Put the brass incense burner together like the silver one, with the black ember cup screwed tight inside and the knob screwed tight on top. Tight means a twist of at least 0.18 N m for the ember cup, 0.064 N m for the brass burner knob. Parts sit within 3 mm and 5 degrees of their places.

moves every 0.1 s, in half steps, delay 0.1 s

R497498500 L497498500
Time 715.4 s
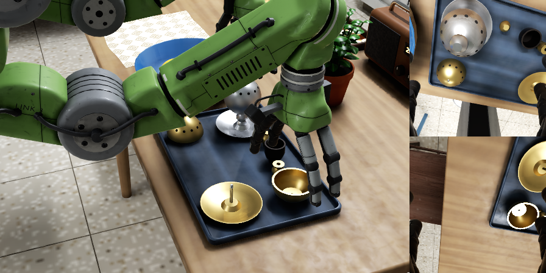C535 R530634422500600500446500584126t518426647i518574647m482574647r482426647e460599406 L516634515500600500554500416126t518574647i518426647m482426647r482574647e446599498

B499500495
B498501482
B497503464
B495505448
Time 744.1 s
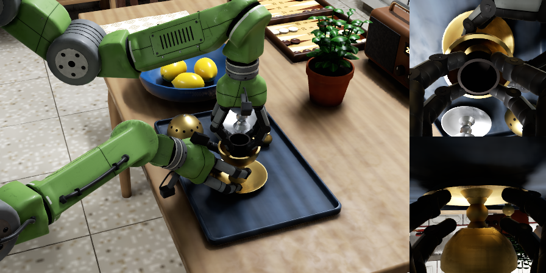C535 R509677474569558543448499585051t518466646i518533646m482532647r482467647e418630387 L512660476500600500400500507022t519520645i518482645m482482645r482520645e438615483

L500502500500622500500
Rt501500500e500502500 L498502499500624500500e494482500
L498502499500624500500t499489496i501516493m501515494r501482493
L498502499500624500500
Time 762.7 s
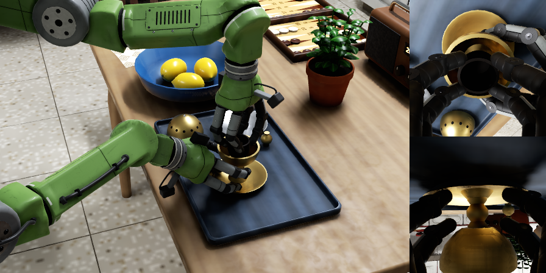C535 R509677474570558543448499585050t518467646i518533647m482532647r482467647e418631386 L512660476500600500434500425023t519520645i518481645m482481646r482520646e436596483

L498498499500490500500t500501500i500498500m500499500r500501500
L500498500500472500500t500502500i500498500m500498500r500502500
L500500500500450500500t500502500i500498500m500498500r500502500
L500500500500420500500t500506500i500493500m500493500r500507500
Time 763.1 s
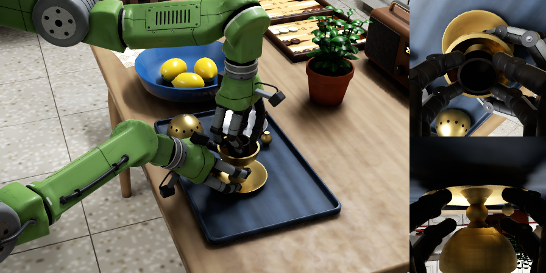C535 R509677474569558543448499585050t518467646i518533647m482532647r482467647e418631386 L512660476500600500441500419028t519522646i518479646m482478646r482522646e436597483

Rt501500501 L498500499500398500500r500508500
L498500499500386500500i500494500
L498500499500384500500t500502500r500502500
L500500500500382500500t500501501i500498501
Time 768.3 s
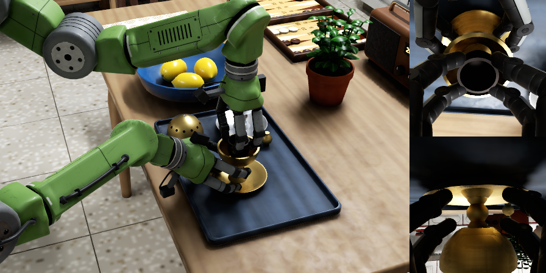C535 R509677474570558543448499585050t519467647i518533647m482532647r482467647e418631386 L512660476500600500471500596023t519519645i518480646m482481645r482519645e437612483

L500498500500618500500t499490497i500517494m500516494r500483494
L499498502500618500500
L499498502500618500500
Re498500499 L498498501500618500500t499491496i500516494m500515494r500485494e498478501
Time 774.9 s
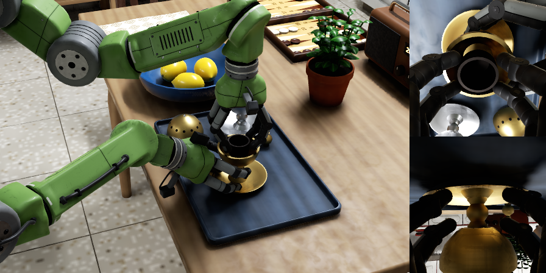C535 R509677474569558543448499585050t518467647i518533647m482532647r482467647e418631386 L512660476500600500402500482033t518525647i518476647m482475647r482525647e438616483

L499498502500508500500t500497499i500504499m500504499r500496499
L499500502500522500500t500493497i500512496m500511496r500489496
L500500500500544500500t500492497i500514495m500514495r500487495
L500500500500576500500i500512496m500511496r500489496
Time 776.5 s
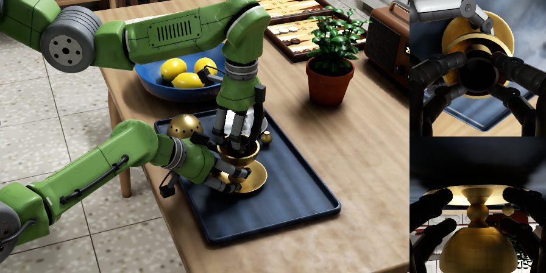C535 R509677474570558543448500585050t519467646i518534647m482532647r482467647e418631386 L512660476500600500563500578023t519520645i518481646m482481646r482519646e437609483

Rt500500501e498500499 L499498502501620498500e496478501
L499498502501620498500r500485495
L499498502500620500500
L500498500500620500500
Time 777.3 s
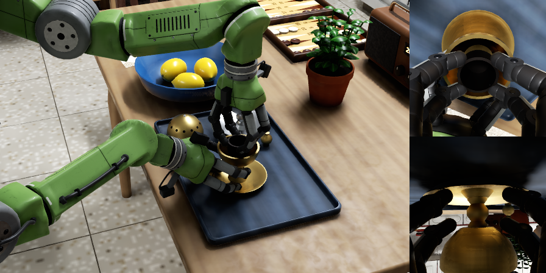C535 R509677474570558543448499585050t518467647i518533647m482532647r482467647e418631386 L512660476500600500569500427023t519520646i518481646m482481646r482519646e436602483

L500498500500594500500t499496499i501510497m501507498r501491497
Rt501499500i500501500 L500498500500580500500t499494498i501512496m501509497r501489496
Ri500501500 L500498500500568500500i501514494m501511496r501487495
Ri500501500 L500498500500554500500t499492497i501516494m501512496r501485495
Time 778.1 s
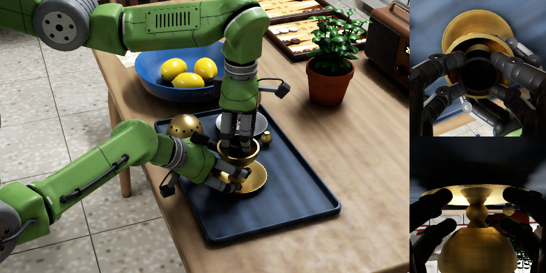C535 R509677474570558542448499586051t519467646i518534647m482532647r482467647e418631387 L512660476500600500479500402023t519520646i518481646m482482646r482520646e436599483

Li501515494m501511496r501485494
Li501516494m501511496r501484494
R494508492 Lt499491497i501516494m501512496r501484494
R492498491 Li501516494m501512496r501483494
R486488490 Li501516494m501512496r501484494
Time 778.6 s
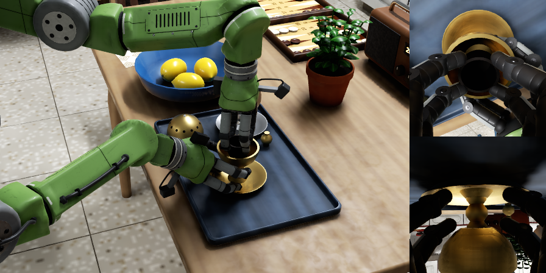C535 R509677474570558543448499586051t518467646i518533646m482532647r482467647e418631386 L512660476500600500477500403023t519520646i518481646m482482646r482520646e436599483

R479482487 Li501516494m501512496r501484495
R466480480t500501500 Lt499495498i502510496m502506498r502490497
R457480475 Li502510496m502506498r502490497
R447480467 Li502510496m502506498r502490497
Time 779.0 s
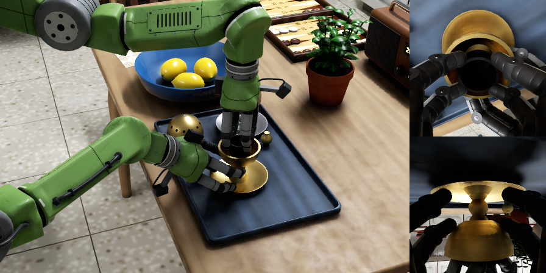C535 R505674471569559542448500586050t519466646i518533646m482532647r482467647e416631383 L512660476500600500477500403023t519520646i518481646m482481646r482520646e436598483

R443482460 Lt499494498i502511496m502508497r502490496
R452490438 Lt499493498i502512496m502509497r502489496
R469496422 Li502513496m502510497r502488496
R483498426 Li502513495m502510497r502488496
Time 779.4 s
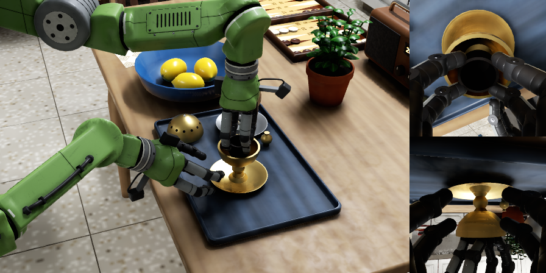C535 R494671462569559542448500585050t519467646i518533646m482532647r482467647e409628371 L512660476500600500477500403024t519521646i518481646m482481646r482520646e436598483

R490498443 Li502513495m502510497r502488496
R495500467 Li502513495m502510497r502488496
R497500489 Li502512496m502509497r502489497
Li502512496m502509497r502489497
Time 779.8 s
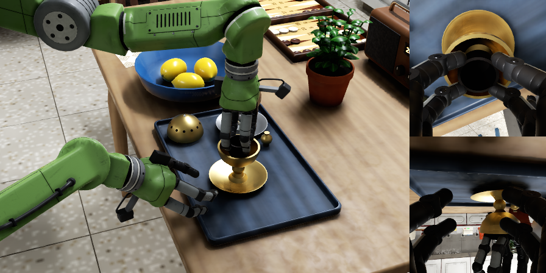C535 R492671450569559542448500585050t519467646i518533646m482532647r482467647e400625364 L512660476500600500477500403023t519520646i518481646m482481646r482520646e436598483

Li502512496m502509497r502489496
Li502512496m502509497r502489496
Li502512496m502509497r502489496
Lt500497499i501506498m501504499r501494498
Lt500501500i500501500m500501500r500500501
Li500499500m500499500r500501500
Lt500502500i500498500m500498500r500502500
Lt500502500i500498500m500498500r500502500
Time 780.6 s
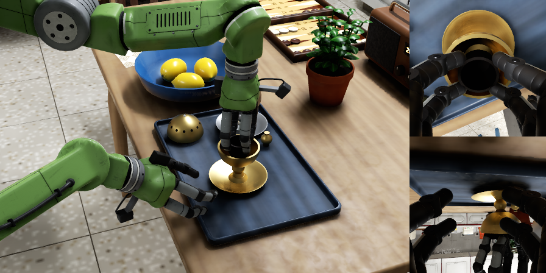C535 R492671450569559542448500585050t519467646i518533646m482532647r482467647e400625364 L512660476500600500477500403026t519522646i518479646m482480646r482521646e436598483

Lt500503500i500497500m500497500r500502500
L498486499t500510500i500490500m500489500r500510500
L498464501t500514500i500485500m500481500r500515500
L488454513500492500500t500517500i500482500m500480500r500518500
L470460537500474500500t499518500i500481500m500481500r500519500
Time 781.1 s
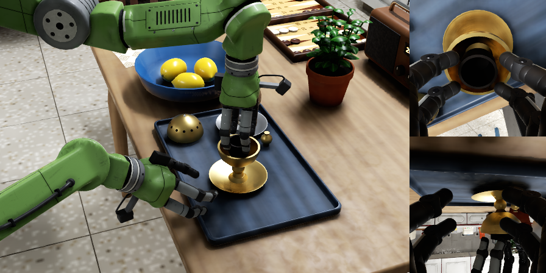C535 R492671450569559542448500585050t519467646i518533646m482532647r482467647e400625364 L512657476500600500477500403045t519532646i518471646m482470646r482530647e436597483

L453476561500454500500t499514500i500484500m500486500r500516500
L444488577500442500500
L437498585499436502500
Re498500499 L434500589501432502500e447520517
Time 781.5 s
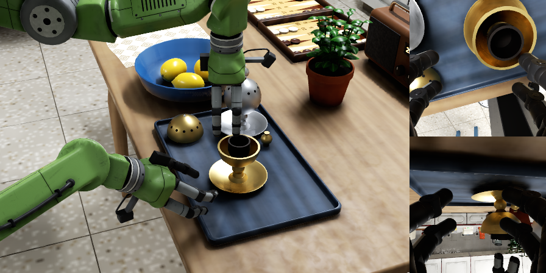C535 R492671450569559542448500585050t519467646i518533646m482532647r482467647e400625364 L505651486501600500504500400083t518550646i518451646m482451647r482549647e427597487

L434502587501432502500
L434506587501430502500
L441522578501430502500
L449548564502432501500
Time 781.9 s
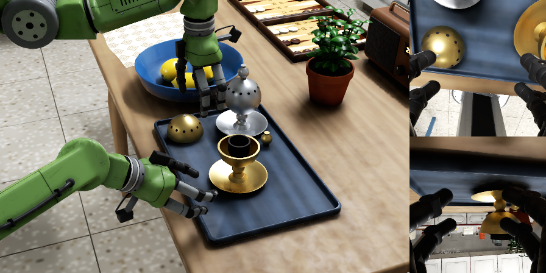C535 R492671450569559542448500585050t519467646i518533646m482532647r482467647e400625364 L492652504501600499549499413085t518551646i518450646m482449647r482551647e417601490

L463562547502440501500
L476558530502454501500
L489538517500470500500
L494518507
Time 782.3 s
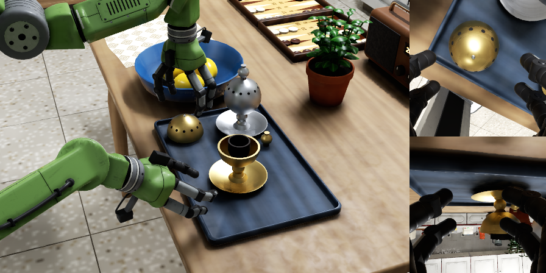C535 R492671450569559542448500585050t519467646i518533646m482532647r482467647e400625364 L484662514500600500580500441085t518551646i518449646m482449647r482551647e411607490

L498504501
hold
hold
L500516500
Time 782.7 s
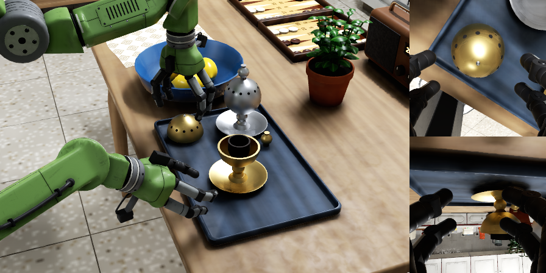C535 R492671450569559542448500585050t519467646i518533646m482532647r482467647e400625364 L483664515500600500584500445085t518551646i518450646m482449647r482551647e411608490

L502534501
L500546500
L500546500
L498544499
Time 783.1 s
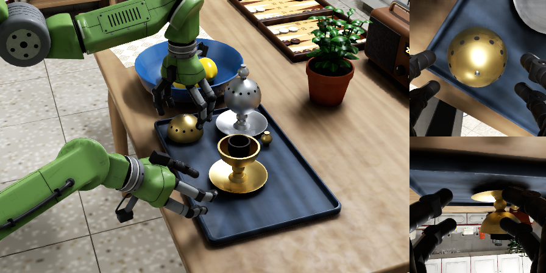C535 R492671450569559542448500585050t519467646i518533646m482532647r482467647e400625364 L484672515500600500584500445085t518551646i518449646m482449647r482551647e411610490

L498538499
L496522499
L498508499
hold
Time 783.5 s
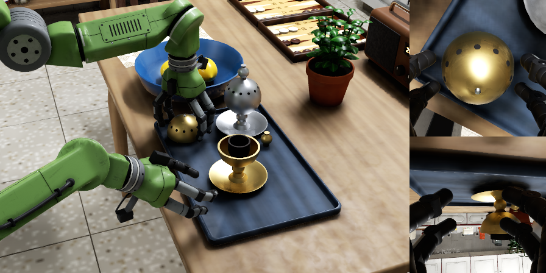C535 R492671450569559542448500585050t519467646i518533646m482532647r482467647e400625364 L484678515500600500584500445085t518551646i518450646m482449647r482551647e411613490

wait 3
Lt500492500i500506500m500506500r500494500
Li500512500m500511500r500489500
Lt500490500m500512500r500488500
Lt500499500i500504500m500503500r500497500
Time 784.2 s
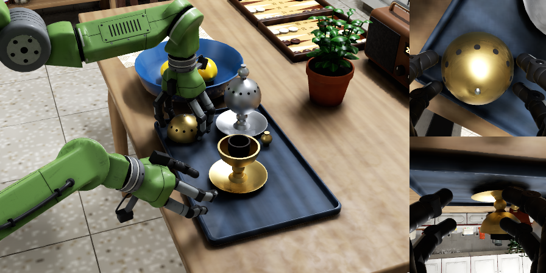C535 R492671450569559542448500585050t519467646i518533646m482532647r482467647e400625364 L484678515500600500584500445075t518545646i518454646m482454647r482546647e411613490

Lt500492500i500513499m500513499r500487499
Lt500482498i500527495m500526495r500473495
Lt500475495i500536491m500535491r500464491
Lt500479496i500532493m500530493r500469493
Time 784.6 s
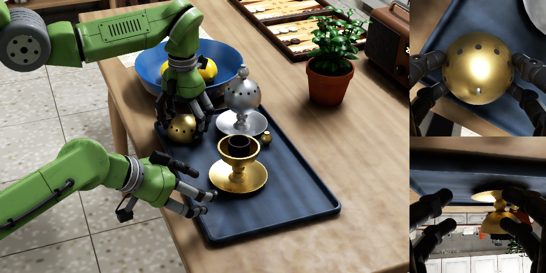C535 R492671450569559542448500585050t519467646i518533646m482532647r482467647e400625364 L484678515500600500584499445064t518540646i518461646m482461646r482540647e411613490

Lt500483497i500526495m500524495r500474495
L500496500t500487498i500521496m500519496r500479496
L500474500t500490499i500517498m500516498r500483498
L501448498t500492499i500515498m500513498r500485498
L502428494t500493499i500514498m500512498r500487498
L506420487i500513498m500511498
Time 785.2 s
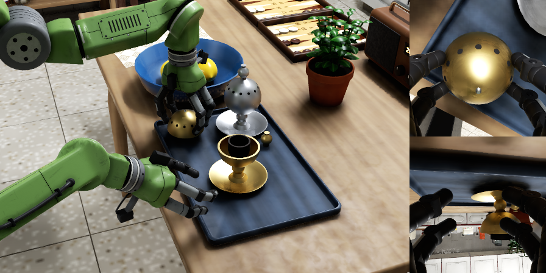C535 R492671450569559542448500585050t519467646i518533646m482532647r482467647e400625364 L484673515501600500584499445064t519540646i518460647m482461647r482540647e411611490

L515406477r500487498
L525402464
L541424439
L556454417
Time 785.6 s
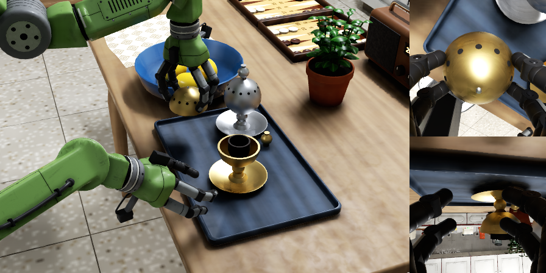C535 R492671450569559542448500586050t519467646i518533646m482532647r482467647e400625364 L487655511501600500584499445064t519541646i518460647m482461646r482541647e413605490

L566480405
L569492404
L567498403
L564498404
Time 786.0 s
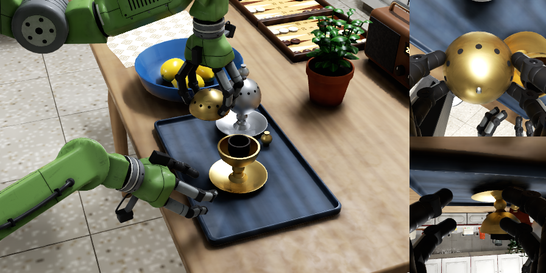C535 R492671450569559542448500586050t519467646i518533646m482532647r482467647e400625364 L499650493500600500584500445064t519541646i518460647m482461646r482541647e424602488

L553498420
L539498441
L520498468
hold
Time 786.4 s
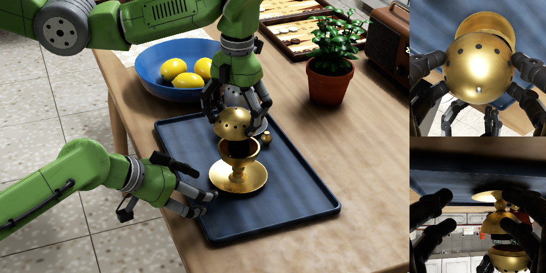C535 R492671450569559542448500586050t519467646i518533646m482532647r482467647e400625364 L511650477499600500584501445064t519541646i518460647m482461646r482541647e436601484

L500498500
hold
hold
L498514499
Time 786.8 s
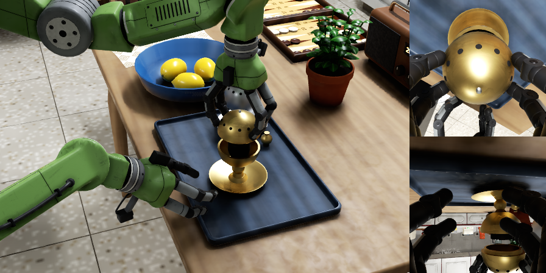C535 R492671450569559542448500585050t519467646i518533646m482532647r482467647e400625364 L512649476500600500584500445064t519541646i518460647m482461646r482541647e436601483

L500526500
L498528499
L500520500
L498516499
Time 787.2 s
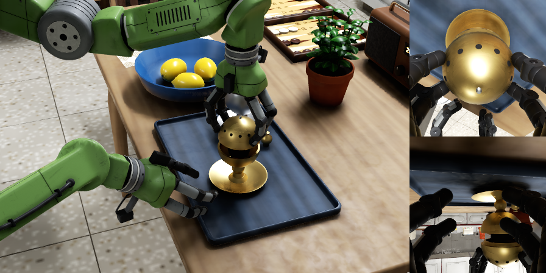C535 R492671450569559542448500586050t519467646i518533646m482532647r482467647e400625364 L512654476500600500584500445064t519541646i518460647m482461646r482541647e436603483

L498514501
L498514501
L498512499
L498506499
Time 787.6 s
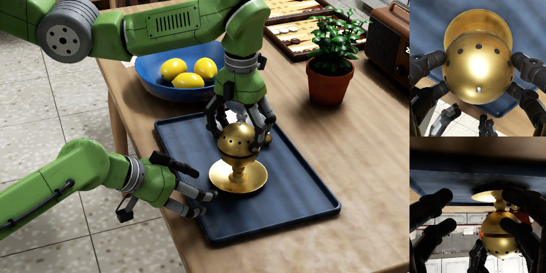C535 R492671450569559542448500585050t519467646i518533646m482532647r482467647e400625364 L512657476500600500584500445064t519541646i518460647m482461646r482541647e436605483

L498502499
Li501514498m501511499r501486498
hold
Rt500497500i500503500m500503500r500497500 Lt499494500i501510499m501509500r501489499
Rt500492500i500509500m500509500r500492500 Lt500498500i500503500m500503500r500496500
Rt500486500i500514500m500514500r500486500 Lt500501500i500499500m500499500r500501500
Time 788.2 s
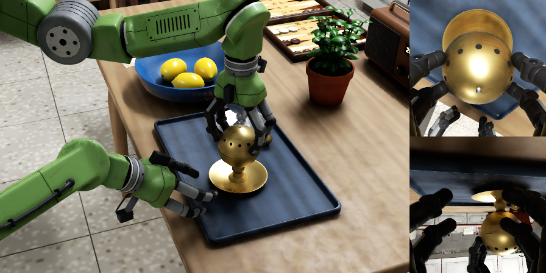C535 R492671450569559542448500585050t519467646i518533646m482533647r482467647e400625364 L512658475500600500584500445064t519541646i518460647m482461647r482541647e436605483

Rt500483500i500517500m500517500r500483500 Lt500501500i500499500r500501500
R499496502t500484500i500516500m500516500r500484500 L498500501t500502500i500498500m500498500r500502500
R499486516503500497500t500490500 Lt500503500i500498500m500498500r500503500
R502474534504500493500 Lt500506500i500494500m500493500r500506500
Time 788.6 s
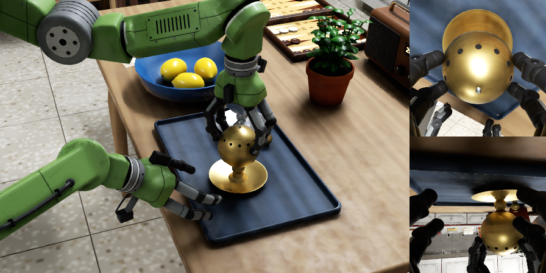C535 R492671450569559542448500586086t519449647i518550647m482550647r482450647e400625364 L512658475500600500584500445068t519543646i518458647m482459647r482542647e436605483

R505464552505500491500 Lt500510500i500489500m500488500r500511500
R508456559505500489500 L498494499t500509500i500489500m500489500
R505460554505500491500 L498474499i500493500
R503468540504500493500 L499452502
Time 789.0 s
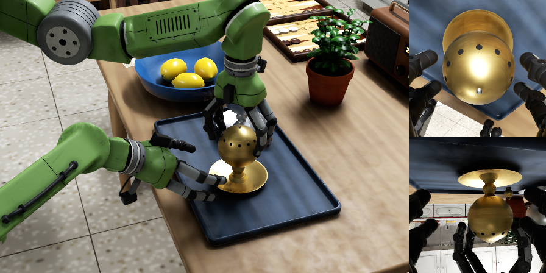C535 R493664459572553544448500586095t519444647i518555647m482555647r482445647e406627367 L512658476500600500584500445087t519552647i518449647m482449647r482552647e436605483

R500482521 L504436507500496500500
L509436517502490501500
L527468542502476501500
R498500499 L541510565499462502500
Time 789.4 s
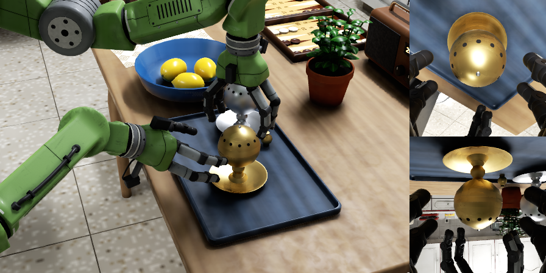C535 R494660465574550545448500586096t519444647i518555647m482555647r482445647e410628370 L513647477501600500585500448091t519554647i518446647m482446647r482554647e438600484

L545550572499456502500
R499500502 L544568568500454500500
L540576562501456498500
R498498499501500498500 L535570556501460496500
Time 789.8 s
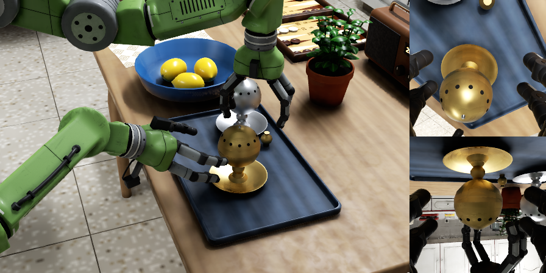C535 R494660465574550545448500586096t519444647i518555647m482555647r482445647e410628370 L522654490499600500597501474091t519554647i518446647m482446647r482554647e446601488

R496498499 L527556543501468496500
L518540530501476498500
L508522515501486498500
L503508505
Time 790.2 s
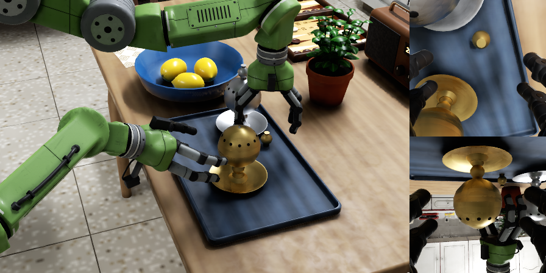C535 R494660465574550545448500586096t519444647i518555647m482555647r482445647e410628369 L528666500499600500600501497091t519554647i518446647m482446647r482554647e452603492

hold
hold
hold
hold
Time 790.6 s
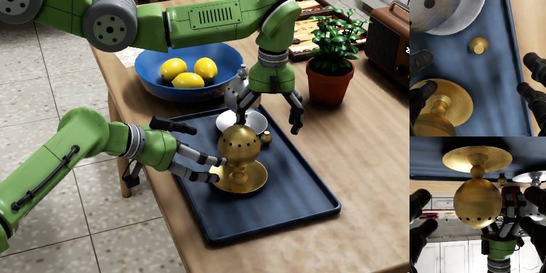C535 R494660465574550545448500586096t519444647i518555647m482555647r482445647e410628369 L529667500499600500600501500091t519554647i518446647m482446647r482554647e452604492

hold
L498498499
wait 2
R514502508 L498514499t500492500i500505500m500505500r500495500
R528504519 L498528499t500487500i500510500m500511500r500489500
R539504524 L498524499t500487500i500511500m500512500r500489500
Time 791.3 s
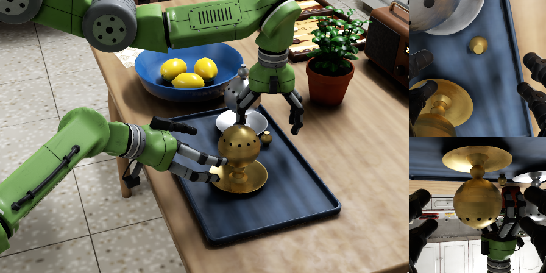C535 R495660465574550545448500586096t519444647i518555647m482555647r482445647e410628370 L529668500500600500600500499089t519553647i518447647m482447647r482553647e452604492

R539504524 L500512500t500493500i500511500m500512500r500489500
R539504524 L500516500t500497500i500512500m500512500r500488500
R537504524 L498528499t500498500i500512500m500512500r500488500
R535504523 L496534499t500495500i500512500m500512500r500488500
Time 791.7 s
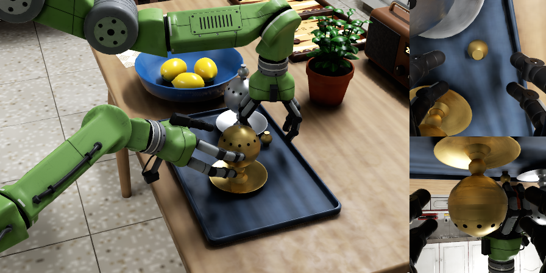C535 R503661470574550545448500586096t519444647i518555647m482555647r482445647e413630378 L529673500500600500600500499064t519540647i518460647m482461647r482540647e453605492

R530504519 L498530499t500490500i500506500m500505500r500494500
R517502511 L498518499t500488500i500506500m500505500r500494500
Lt500498500i500505499m500505499r500495499
R498498499 Lt500491498i500518495m500519495r500482495
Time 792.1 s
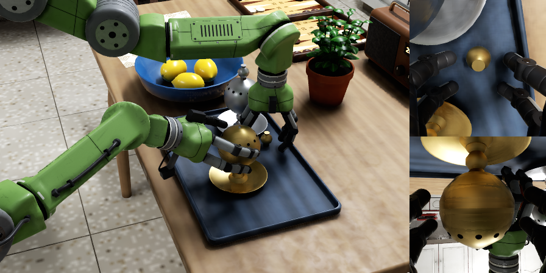C535 R510662474574550545448500586096t519444647i518555647m482555647r482445647e417631384 L529679500499600500600501500044t519531647i518471647m482471647r482529647e453606492

Lt500496500i500502500m500502500r500498500
Lt500491498i500509498m500508498r500491498
Lt500500501i500493502m500492502r500507502
hold
